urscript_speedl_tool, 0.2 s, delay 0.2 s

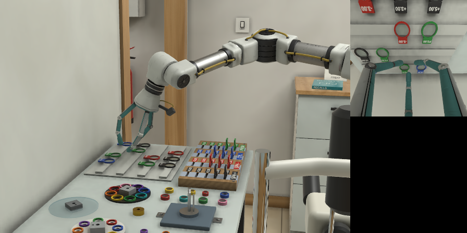R -155 484 1574, -41 91 8, -62 -22 -75, 34, tips 0 -24 199, 20 12 200, -20 11 199. Base. Camera 542, 0 24 97, 100 0 0

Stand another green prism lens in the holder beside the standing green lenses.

speedl(in_tool([-0.063, 0.021, 0.042, -0.05, -0.07, 0.00]), a=5)
rq_move(205)
set_thumb([0.000, 0.000, 0.000])
set_index([0.000, 0.000, 0.000])
set_middle([0.000, 0.000, 0.000])
set_base([0.000, 0.000, 0.00])
